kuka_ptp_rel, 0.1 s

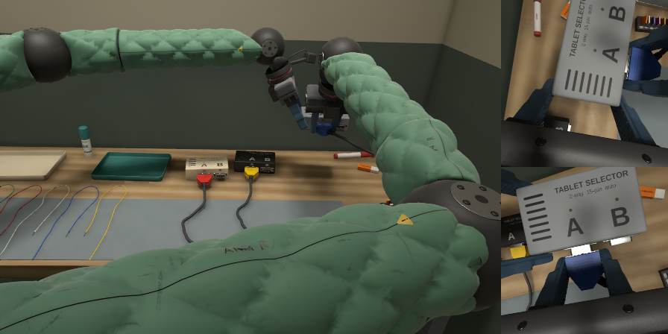R joints 87 37 -80 77 -98 73 7, 1017 -210 1035, 34 21 -91, 53 -85 0, 39. L joints 91 10 -88 58 -85 62 -13, 1040 -137 1035, 26 -42 -87, -86 -51 -1, 70. Torso joints 654. Camera 218 -527 1399, 72 48 -50, 57 -82 3

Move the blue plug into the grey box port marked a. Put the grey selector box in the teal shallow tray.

R: PTP_REL {A1 0.10, A2 -0.14, A3 -0.18, A4 0.02, A5 -0.57, A6 0.00, A7 1.68}
R: GRIP(0.3)
L: GRIP(59.6)
